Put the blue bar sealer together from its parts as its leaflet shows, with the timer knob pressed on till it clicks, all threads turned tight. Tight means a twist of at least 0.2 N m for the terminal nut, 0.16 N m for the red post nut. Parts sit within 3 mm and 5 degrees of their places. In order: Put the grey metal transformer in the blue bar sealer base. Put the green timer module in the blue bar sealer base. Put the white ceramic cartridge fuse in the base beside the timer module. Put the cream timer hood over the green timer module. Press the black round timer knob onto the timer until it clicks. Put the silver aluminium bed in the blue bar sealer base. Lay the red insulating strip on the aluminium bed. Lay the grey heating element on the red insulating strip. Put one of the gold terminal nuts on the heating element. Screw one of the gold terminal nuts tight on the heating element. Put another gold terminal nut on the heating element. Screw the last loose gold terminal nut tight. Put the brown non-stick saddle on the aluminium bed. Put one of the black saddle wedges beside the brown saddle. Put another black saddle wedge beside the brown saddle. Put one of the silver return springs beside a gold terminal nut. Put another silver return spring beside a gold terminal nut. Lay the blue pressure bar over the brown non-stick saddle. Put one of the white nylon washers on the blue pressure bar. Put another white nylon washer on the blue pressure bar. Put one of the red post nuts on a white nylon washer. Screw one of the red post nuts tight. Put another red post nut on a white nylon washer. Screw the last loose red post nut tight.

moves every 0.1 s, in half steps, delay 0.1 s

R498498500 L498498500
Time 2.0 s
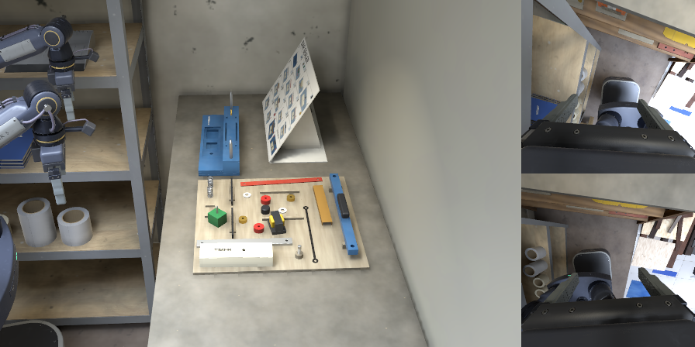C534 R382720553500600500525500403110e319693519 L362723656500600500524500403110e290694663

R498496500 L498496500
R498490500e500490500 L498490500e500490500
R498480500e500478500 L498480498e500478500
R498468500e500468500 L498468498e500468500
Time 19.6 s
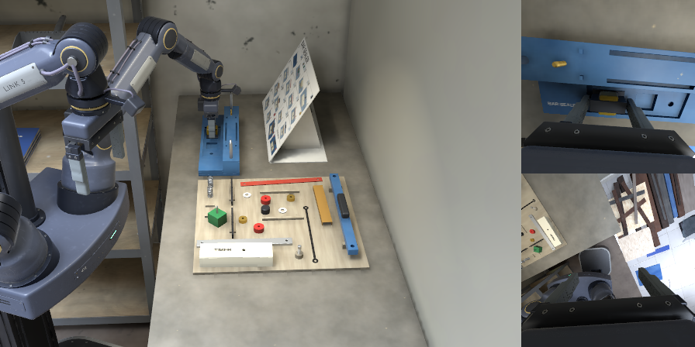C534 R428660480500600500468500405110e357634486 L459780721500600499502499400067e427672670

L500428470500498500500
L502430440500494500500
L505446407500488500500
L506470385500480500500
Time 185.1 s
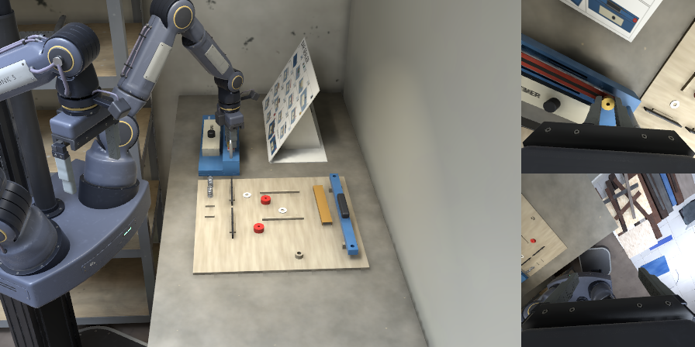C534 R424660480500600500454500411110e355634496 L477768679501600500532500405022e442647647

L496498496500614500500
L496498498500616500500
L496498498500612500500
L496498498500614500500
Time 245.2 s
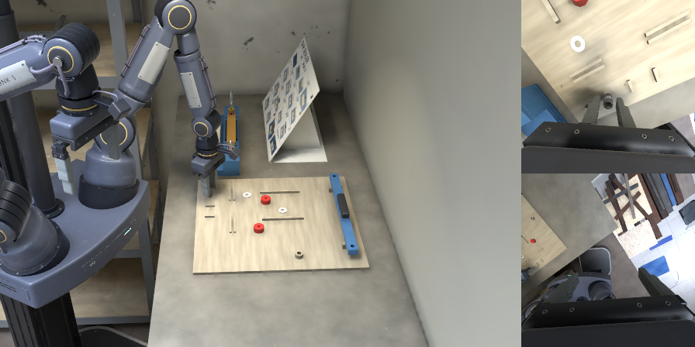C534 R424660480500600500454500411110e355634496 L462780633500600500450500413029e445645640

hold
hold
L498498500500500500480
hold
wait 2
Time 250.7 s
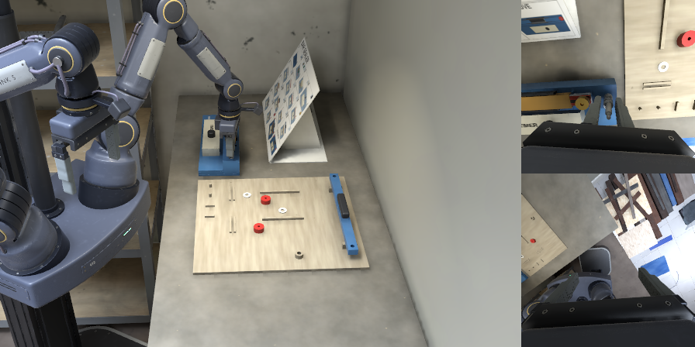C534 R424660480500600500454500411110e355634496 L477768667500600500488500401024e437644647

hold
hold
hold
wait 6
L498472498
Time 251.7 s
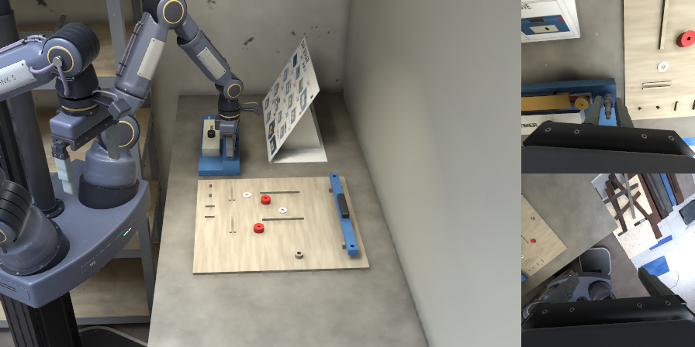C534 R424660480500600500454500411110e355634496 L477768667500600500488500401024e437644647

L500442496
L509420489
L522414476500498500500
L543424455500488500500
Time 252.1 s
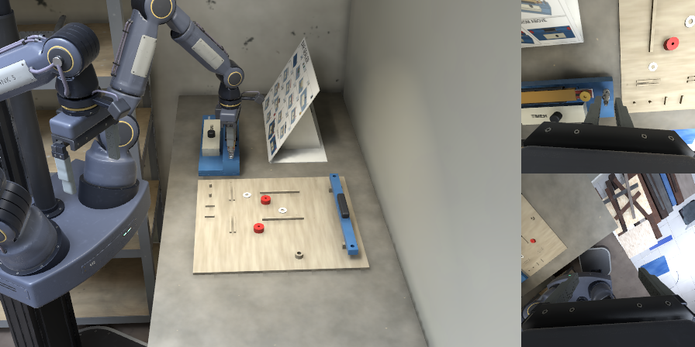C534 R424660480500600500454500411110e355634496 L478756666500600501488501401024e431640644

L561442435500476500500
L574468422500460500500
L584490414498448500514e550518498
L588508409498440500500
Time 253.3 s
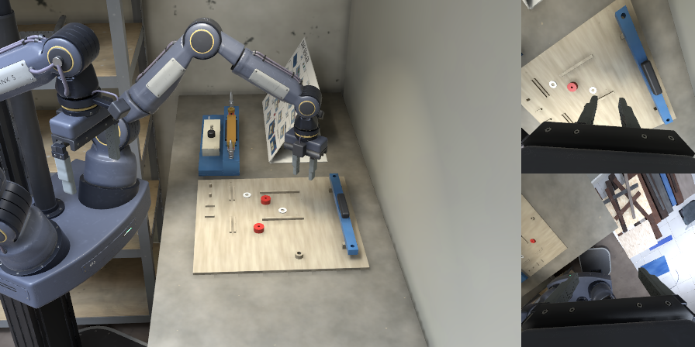C534 R424660480500600500454500411110e355633496 L533754612499600500588501452038e463656625

L589524407500436498500
L584522414500444498500
L576522422500454498500
L556526444500470498500
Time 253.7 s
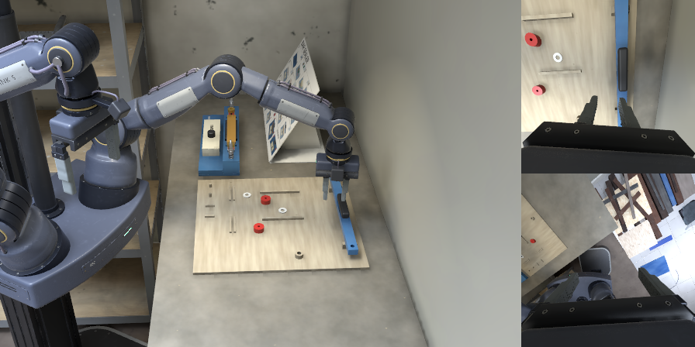C534 R424660480500600500454500411110e355634496 L552760593499600500600501494038e477674608

L534534465500486498500
L515526485
L504510498
hold
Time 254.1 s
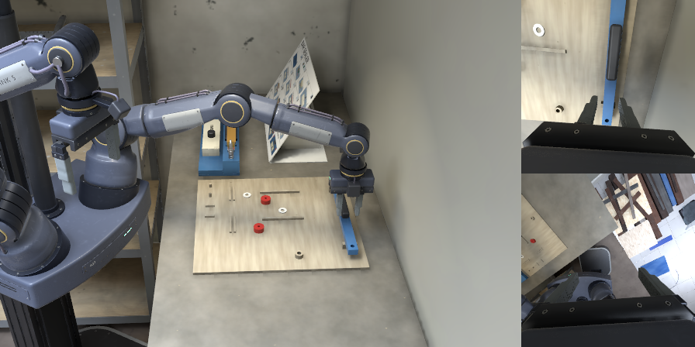C534 R424660480500600500454500411110e354634496 L558766586500600501600500504038e483690601

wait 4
L498498502
hold
hold
L498500526
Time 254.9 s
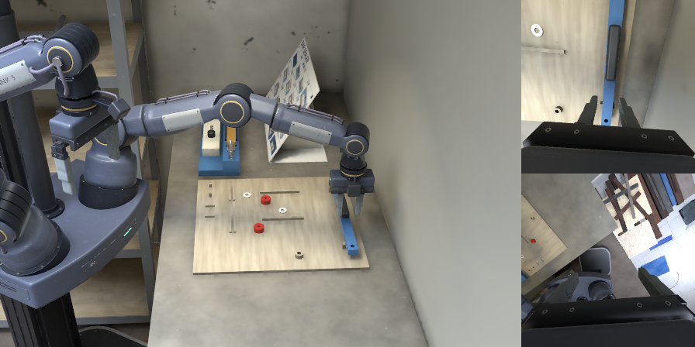C534 R424660480500600500454500411110e354633496 L559765587500600500600500503038e483690601

L498500552
L497502574
L498506580
L497514566
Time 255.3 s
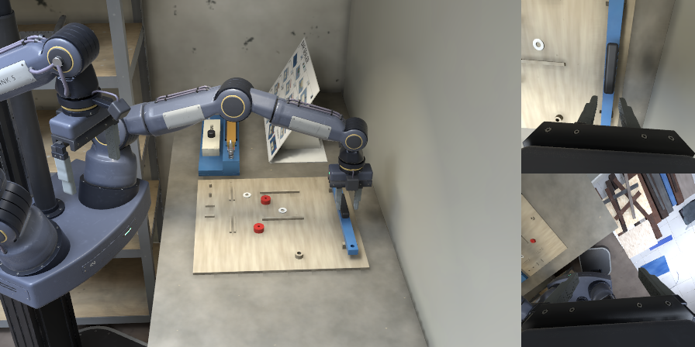C534 R424660480500600500454500411110e354633496 L558766596500600500600500503038e483688607

L496522550
L498530526
L499532508
L498532500
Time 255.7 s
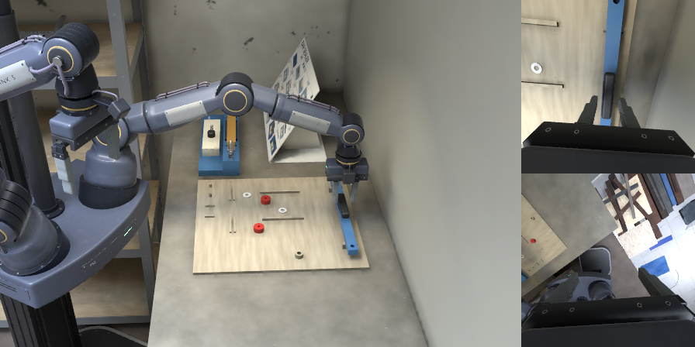C534 R424660480500600500454500411110e355633496 L558771607500600500600500503038e483688612

L496530500
L496530500
L498526500
L498514498
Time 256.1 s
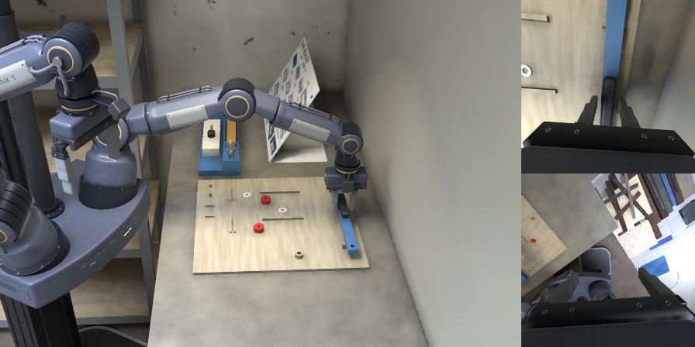C534 R424660480500600500454500411110e355633496 L558778607500600500600500503038e484692612

hold
L498498500
L498498500500500500479
hold
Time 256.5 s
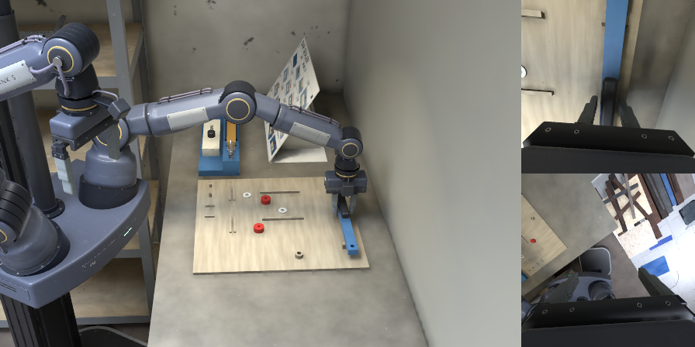C534 R424660480500600500454500411110e354633496 L558780607500600500600500503038e485693612

hold
hold
hold
hold
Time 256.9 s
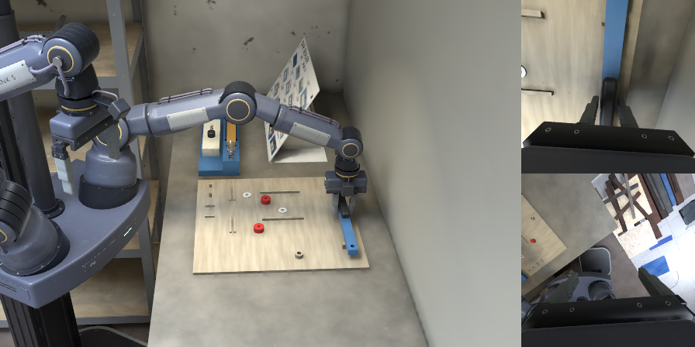C534 R424660480500600500454500411110e354633496 L558780607500600500600500503027e485694612

hold
hold
L494472502
L486448503
L459444511e473420520
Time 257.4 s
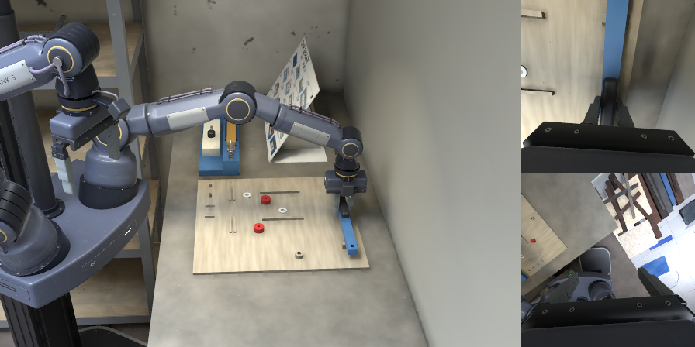C534 R425660480500600500454500411110e354634496 L558779607499600500600501503026e484693612

L427458517
L404466527
L391468538
L381470549
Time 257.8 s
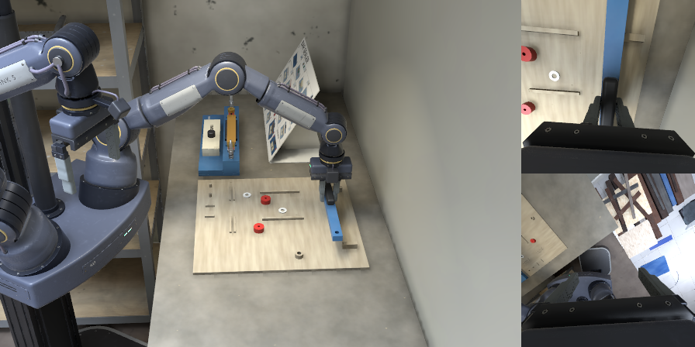C534 R424660480500600500454500411110e354634496 L545770611500600500600500503026e476672617

L380470561
L383472575
L396472586
L409472599
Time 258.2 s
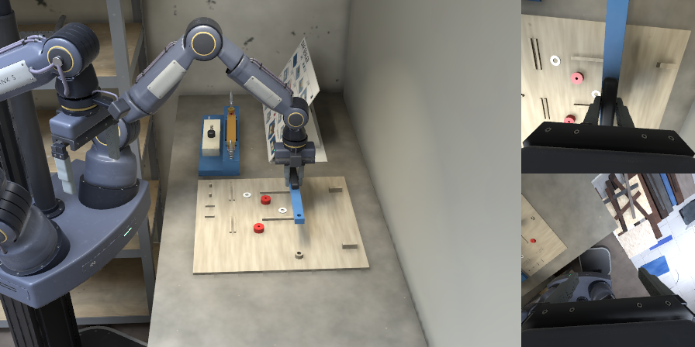C534 R424660480500600500454500411110e355634496 L520765623501600500600499503026e461654625

L426474610
L437474619
L441474623500500500500
L441472625
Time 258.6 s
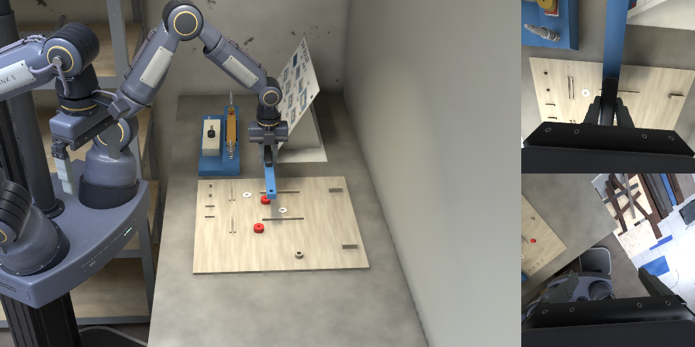C534 R424660480500600500454500411110e355634496 L504760645500600500600500503026e448646636

L443474621
L445474622
L445472624
L445472624
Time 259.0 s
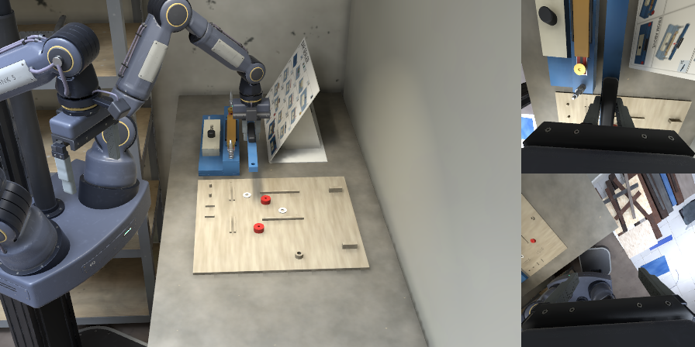C534 R424660480500600500454500411110e355634496 L492755671500600500600500503026e440644643

L447474622
L449476618e495516536
L455484602
L464494581502502500500
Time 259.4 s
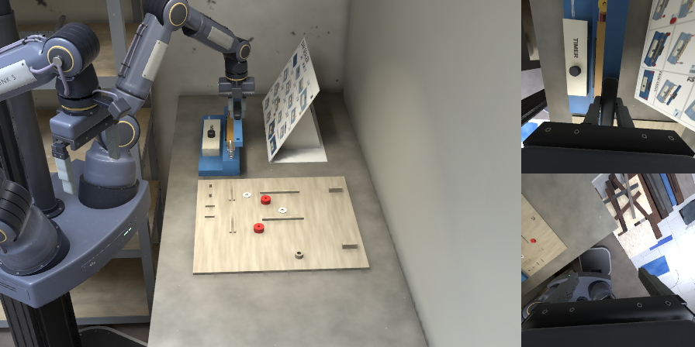C534 R424660480500600500454500411110e355634496 L480750697500600499600500503026e438646649

L479514542
L491522515
L498514500
hold
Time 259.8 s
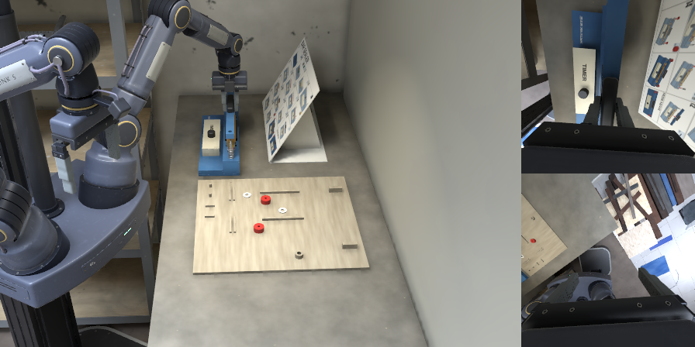C534 R424660481500600500454500411110e355634496 L476753708500600500600500502026e439650654

L498496498
hold
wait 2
L496494496
hold
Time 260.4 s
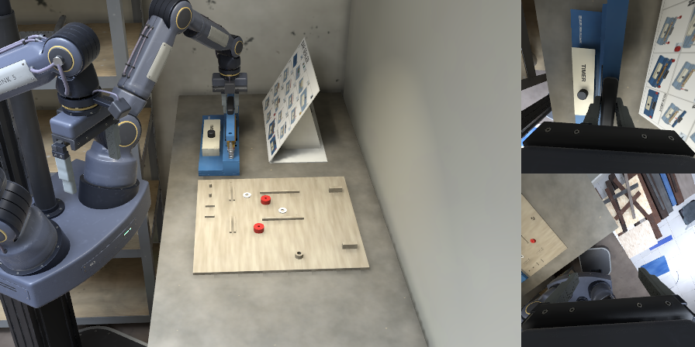C534 R424660480500600500454500411110e355634496 L476754708500600500600500502026e440650655

hold
hold
L498496498
L498498498
L498500498
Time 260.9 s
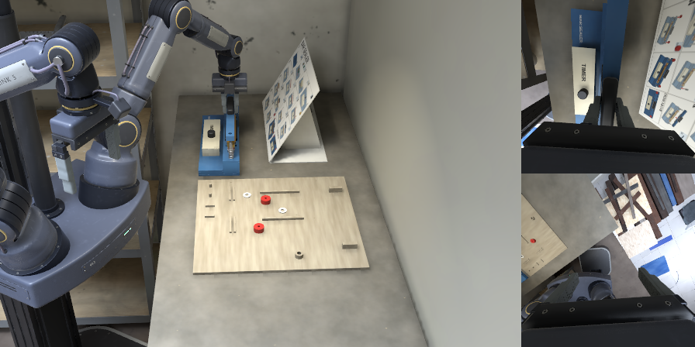C534 R424660480500600500454500411110e355634496 L476754708500600500600500502026e440650654

L498502498
L498504498
L498506498
L498506498
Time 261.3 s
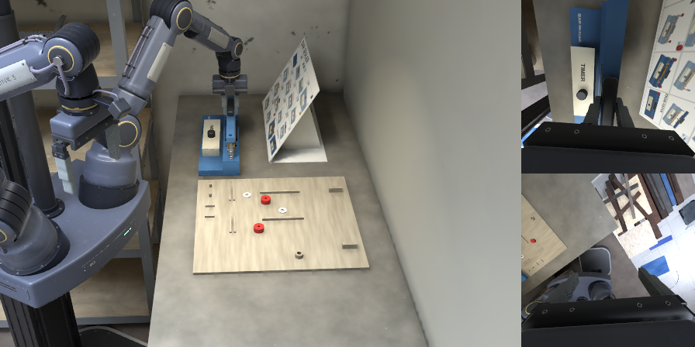C534 R424660480500600500454500411110e355634496 L476755708500600500600500502026e440650655

L496504498
L496502500500498500500
hold
hold
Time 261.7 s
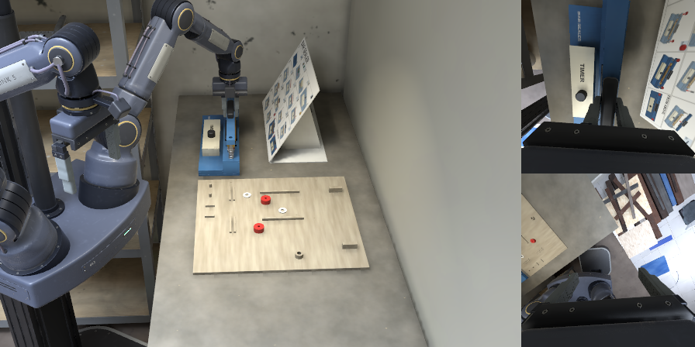C534 R424660480500600500454500411110e355634496 L476757708500600500600500503026e441651655

hold
L498504498
L498512498
L498516498
L498514498
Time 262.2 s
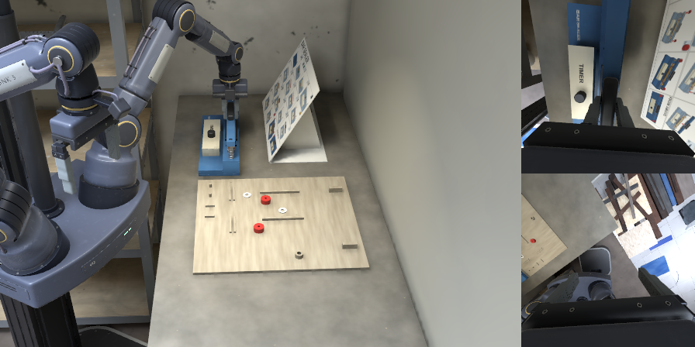C534 R424660480500600500454500411110e355634496 L476759708500600500600500503026e442652656

L498506498
L498502498500500500510
L496498500500500500508
hold
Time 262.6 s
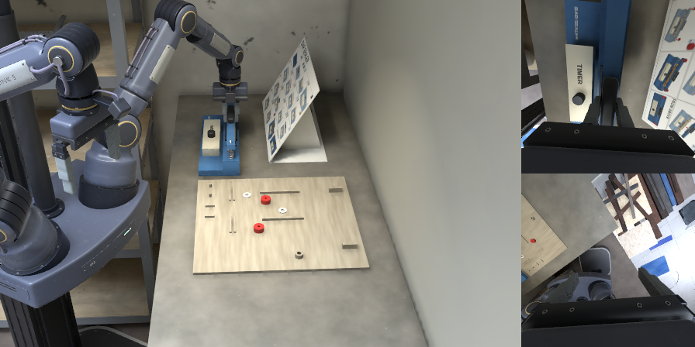C534 R424660480500600500454500411110e355634496 L476762708500600500600500502026e443653657

L498494498
hold
hold
hold
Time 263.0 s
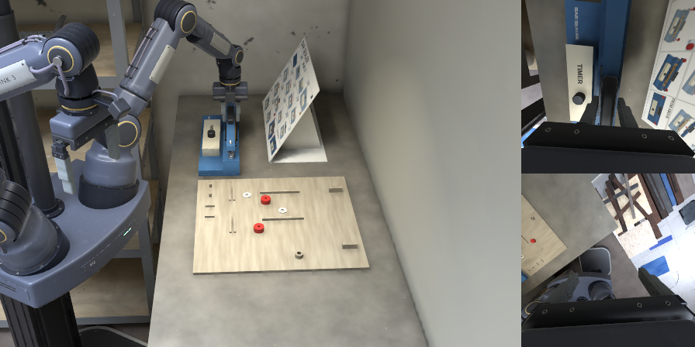C534 R424660480500600500454500411110e355634496 L476761707500600500600500503034e443653657

hold
L496472500
L498446496
L505426482
L513428459500504500500
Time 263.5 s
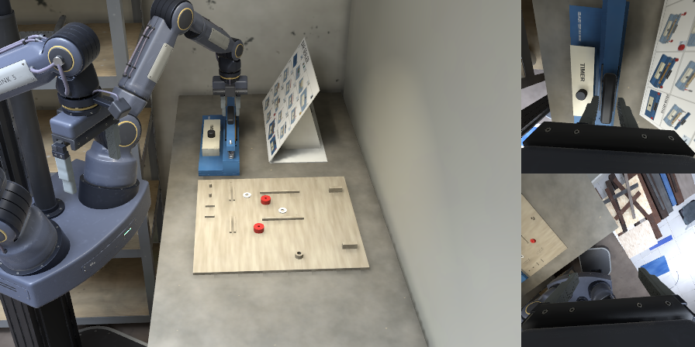C534 R424660480500600500454500411110e355634496 L476754707500600500600500503034e441651655

L529454428500516500500
L539492401500528500500
L546518386500536500500
L546528384500540500503
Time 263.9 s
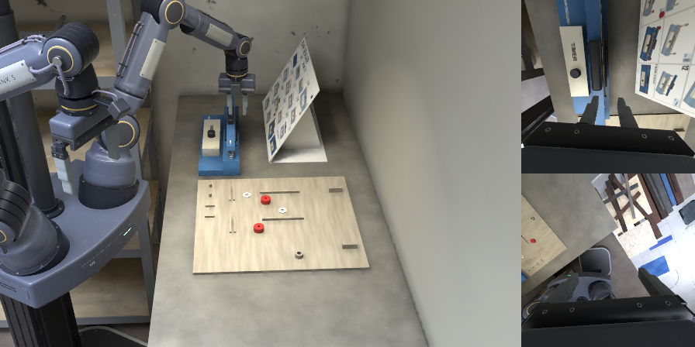C534 R424660480500600500454500411110e355634496 L483748690500600500599500488034e436644648

L545532382498544500500
L547534378498546500500
L547532380500544500500
L547532382500544498500
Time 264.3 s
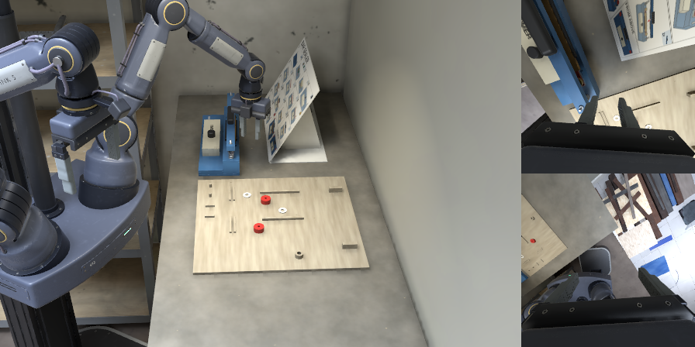C534 R424660480500600500454500411110e355634496 L494755665500600500590500457037e439644644

L546532384500544498500
L545534380500546500500
L545532382500544500500e552526476
L547532382498544500500
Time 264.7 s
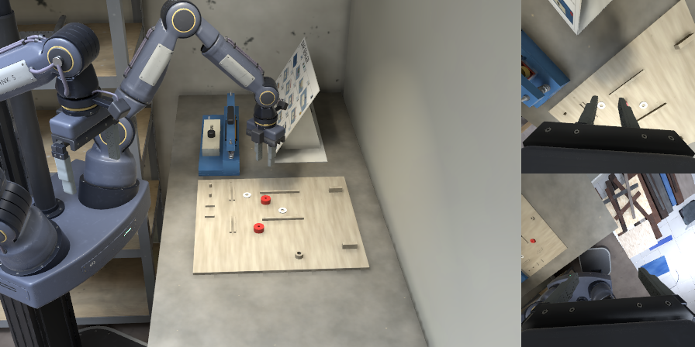C534 R424660480500600500454500411110e355634496 L504762641500600501572501430037e448647639

L546532388498538498500
L539532399500530498500
L527534430500518500500
L515534461500508500500
